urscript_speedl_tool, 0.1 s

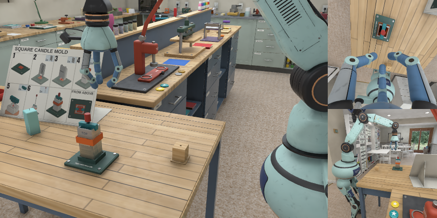R -169 245 766, -2 100 0, 60 1 80, 29, tips 0 -22 147, 19 11 146, -19 11 147. Base. Camera 507, 0 39 92, 100 0 0

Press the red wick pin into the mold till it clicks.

speedl(in_tool([-0.008, 0.003, -0.007, 0.00, 0.00, 0.00]), a=5)
rq_move(204)
set_thumb([0.000, 0.000, 0.000])
set_index([0.000, 0.000, 0.000])
set_middle([0.000, 0.000, 0.000])
set_base([0.000, 0.000, 0.00])
